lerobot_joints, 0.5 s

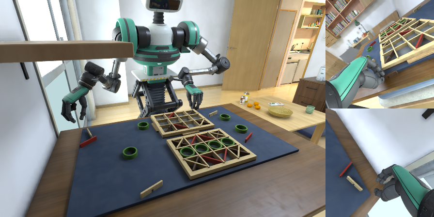R joints -13 12 35 134 -5 -90 41, 311 -505 75, 3 -7 -100, 38 -92 8, 19, tips 15 30 124, 24 64 125, 6 64 126, -10 40 66, -21 40 59. L joints 40 49 -86 138 -15 -88 91, 345 73 25, 23 -5 -97, -97 -5 -23, 1, tips 15 -40 124, 23 -54 125, 6 -58 125, -10 -41 63, -22 -39 57. Torso joints 233. Base. Camera 1019 -441 384, -83 40 -40, 44 90 -1
{"right_j1.pos": -12.9, "right_j2.pos": 12.2, "right_j3.pos": 35.3, "right_j4.pos": 134.0, "right_j5.pos": -5.3, "right_j6.pos": -90.4, "right_j7.pos": 41.2, "right_grip.pos": 20, "right_thumb_x.pos": 14.7, "right_thumb_y.pos": 30.2, "right_thumb_z.pos": 124.0, "right_index_x.pos": 23.5, "right_index_y.pos": 63.8, "right_index_z.pos": 125.2, "right_middle_x.pos": 6.0, "right_middle_y.pos": 64.3, "right_middle_z.pos": 125.5, "right_ring_x.pos": -10.3, "right_ring_y.pos": 39.9, "right_ring_z.pos": 65.9, "right_little_x.pos": -21.2, "right_little_y.pos": 39.5, "right_little_z.pos": 59.1, "left_j1.pos": 39.7, "left_j2.pos": 48.7, "left_j3.pos": -85.5, "left_j4.pos": 137.9, "left_j5.pos": -15.2, "left_j6.pos": -87.5, "left_j7.pos": 91.4, "left_grip.pos": 1, "left_thumb_x.pos": 14.8, "left_thumb_y.pos": -40.0, "left_thumb_z.pos": 124.3, "left_index_x.pos": 23.4, "left_index_y.pos": -54.5, "left_index_z.pos": 125.4, "left_middle_x.pos": 6.4, "left_middle_y.pos": -57.7, "left_middle_z.pos": 125.3, "left_ring_x.pos": -10.4, "left_ring_y.pos": -41.1, "left_ring_z.pos": 62.9, "left_little_x.pos": -21.7, "left_little_y.pos": -39.1, "left_little_z.pos": 57.4, "t1.pos": 232.5, "forward.pos": 0.0, "left.pos": 0.0, "turn_left.pos": 0.0}

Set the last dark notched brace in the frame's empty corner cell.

{"right_j1.pos": -12.9, "right_j2.pos": 12.1, "right_j3.pos": 35.3, "right_j4.pos": 133.9, "right_j5.pos": -5.3, "right_j6.pos": -90.3, "right_j7.pos": 41.2, "right_grip.pos": 20, "right_thumb_x.pos": 14.8, "right_thumb_y.pos": 30.0, "right_thumb_z.pos": 124.0, "right_index_x.pos": 23.3, "right_index_y.pos": 63.8, "right_index_z.pos": 125.2, "right_middle_x.pos": 5.9, "right_middle_y.pos": 64.5, "right_middle_z.pos": 124.7, "right_ring_x.pos": -10.4, "right_ring_y.pos": 39.8, "right_ring_z.pos": 65.8, "right_little_x.pos": -20.9, "right_little_y.pos": 39.5, "right_little_z.pos": 59.1, "left_j1.pos": 36.9, "left_j2.pos": 49.3, "left_j3.pos": -96.1, "left_j4.pos": 134.2, "left_j5.pos": -42.1, "left_j6.pos": -85.4, "left_j7.pos": 96.0, "left_grip.pos": 6, "left_thumb_x.pos": 14.8, "left_thumb_y.pos": -37.5, "left_thumb_z.pos": 124.4, "left_index_x.pos": 23.5, "left_index_y.pos": -57.0, "left_index_z.pos": 125.6, "left_middle_x.pos": 6.4, "left_middle_y.pos": -59.2, "left_middle_z.pos": 125.3, "left_ring_x.pos": -10.0, "left_ring_y.pos": -41.1, "left_ring_z.pos": 63.2, "left_little_x.pos": -21.4, "left_little_y.pos": -39.0, "left_little_z.pos": 57.7, "t1.pos": 232.8, "forward.pos": -0.1, "left.pos": -0.1, "turn_left.pos": 0.0}
